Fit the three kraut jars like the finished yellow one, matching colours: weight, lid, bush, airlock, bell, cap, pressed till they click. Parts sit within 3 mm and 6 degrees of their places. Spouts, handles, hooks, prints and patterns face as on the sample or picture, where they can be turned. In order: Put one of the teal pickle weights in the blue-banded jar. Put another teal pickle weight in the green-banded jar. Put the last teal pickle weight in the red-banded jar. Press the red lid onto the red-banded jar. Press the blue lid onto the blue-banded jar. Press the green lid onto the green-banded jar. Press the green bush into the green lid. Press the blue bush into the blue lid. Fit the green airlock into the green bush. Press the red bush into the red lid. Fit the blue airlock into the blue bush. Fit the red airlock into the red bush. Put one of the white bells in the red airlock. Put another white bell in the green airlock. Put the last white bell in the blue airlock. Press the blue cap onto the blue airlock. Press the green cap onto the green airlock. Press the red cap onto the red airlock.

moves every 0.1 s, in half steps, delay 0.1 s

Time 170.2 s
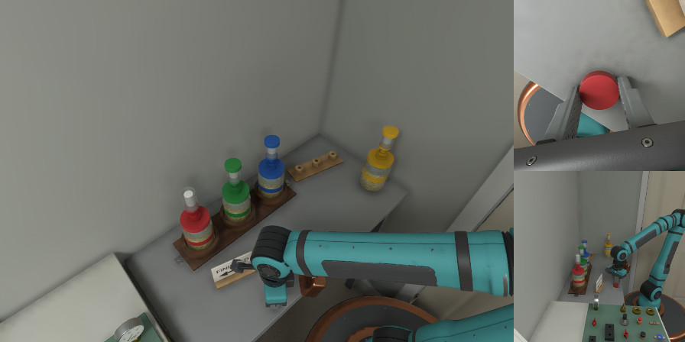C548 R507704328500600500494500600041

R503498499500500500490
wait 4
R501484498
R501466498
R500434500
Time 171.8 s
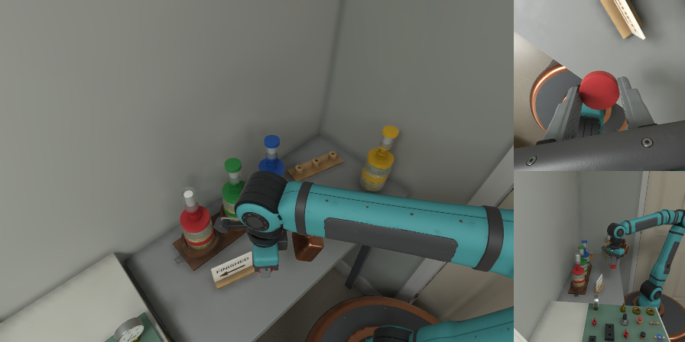C548 R499664334500600500494500600041

R426414555
R418424562
R414434567
R409442569
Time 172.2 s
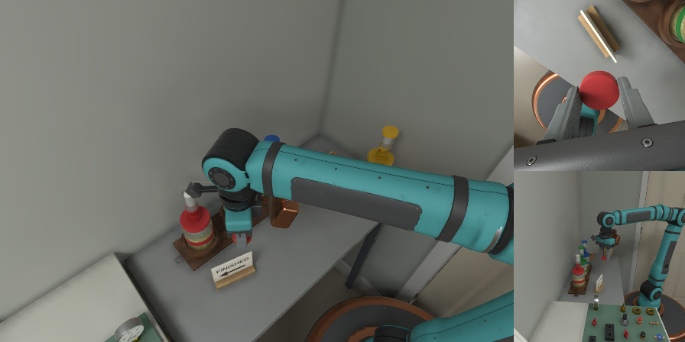C548 R485650344501600500494500600041

R408446571
R405448572
R408452571
R414464567
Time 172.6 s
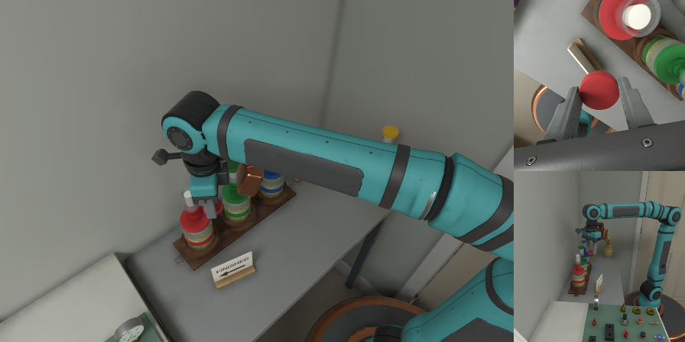C548 R468641357501600500494500600041

R424478558
R444494543
R466506527
R486508511
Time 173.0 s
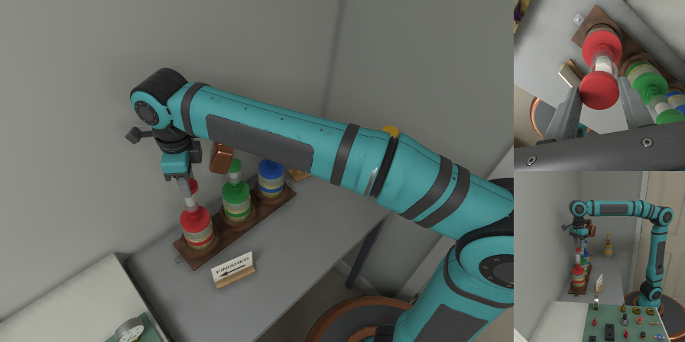C548 R457639365501600500494500600041

hold
R502500501
hold
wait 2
R502510501
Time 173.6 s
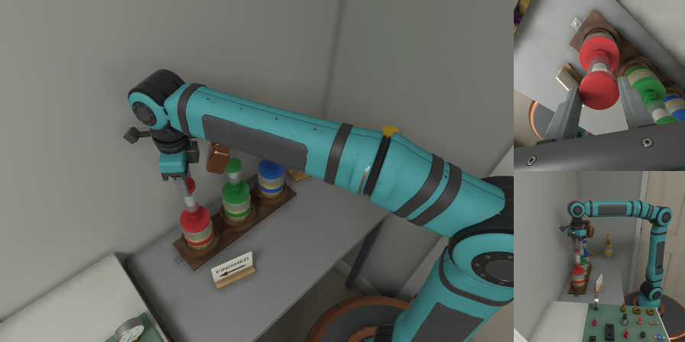C548 R456640366500600500494500600041

R502522501
R502530501
R503530499
R501528498
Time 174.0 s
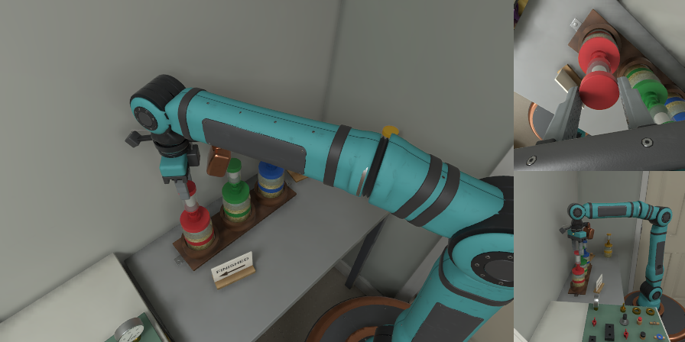C548 R456644366501600500494500600041

R503526499
R503524499
R503526499
R500528500
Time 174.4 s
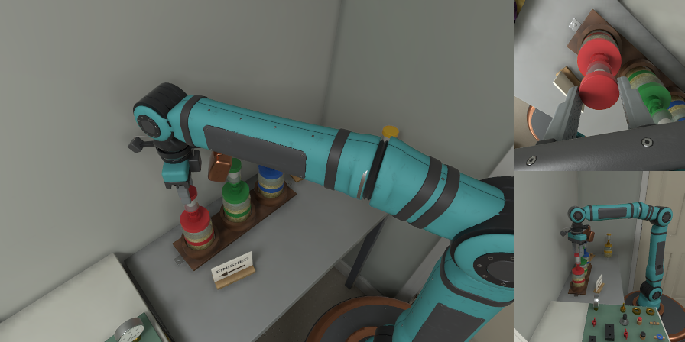C548 R457646366500600501494499600041

hold
hold
hold
hold
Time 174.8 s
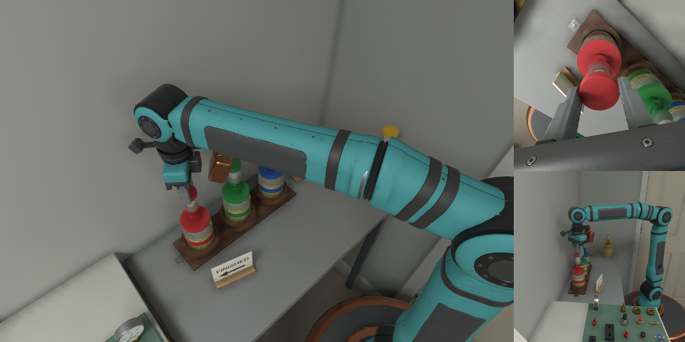C548 R456647366500600500494500600041

R501508498
R501496498
R501492498
R503492499
hold
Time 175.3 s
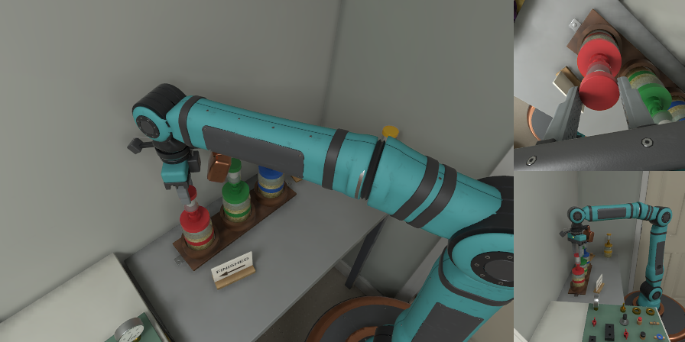C548 R456647366501600500494500600041

hold
hold
R503494499500500500517
R503496499
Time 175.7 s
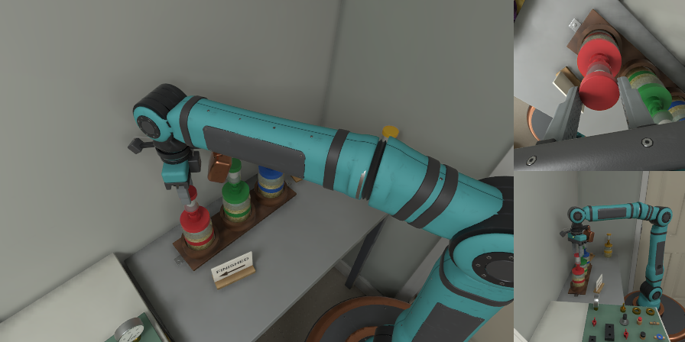C548 R456647366500600500494500600047

R503498499
hold
hold
hold
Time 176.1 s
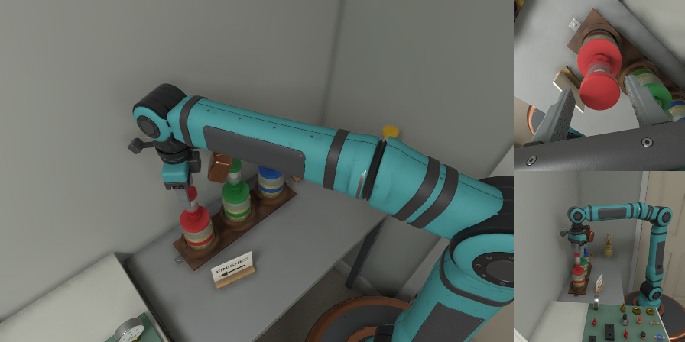C548 R456647366501600500494500600058

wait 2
R502484501
R504470500
R513446499
R528434497
R556428496
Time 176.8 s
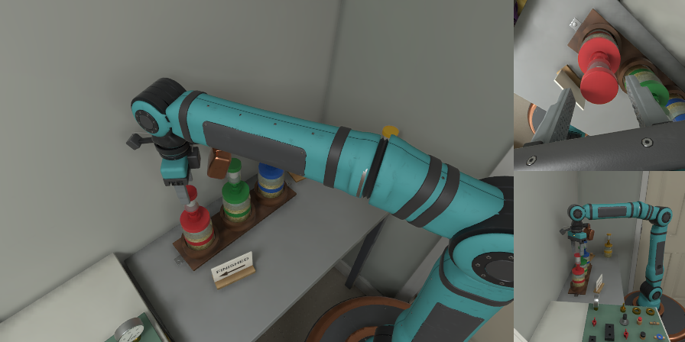C548 R457641366501600500494500600058

R581434494
R601446494
R604460493
R586474494
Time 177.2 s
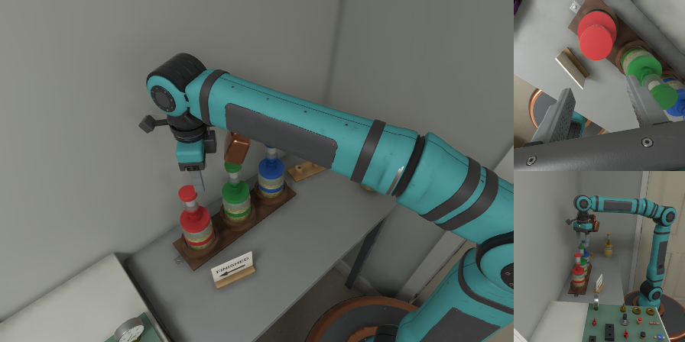C548 R471630365500600500494500600058

R561484496
R532492497500500500500
hold
hold
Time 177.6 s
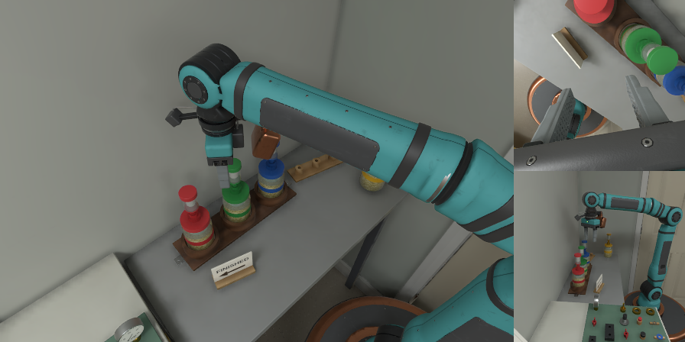C548 R481628365500600500494500600058

hold
hold
hold
hold
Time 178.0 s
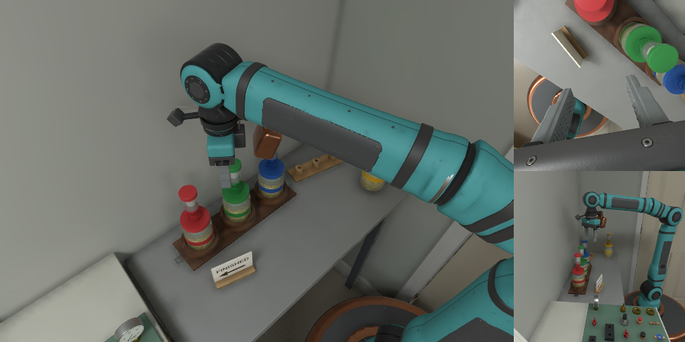C548 R481628364500600500494500600058

hold
hold
hold
hold
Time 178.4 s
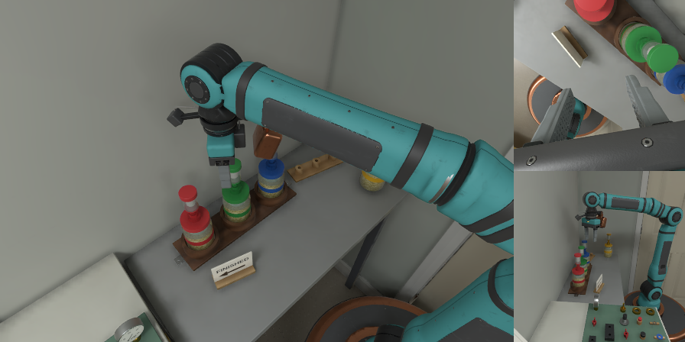C548 R481628364500600500494500600058

done
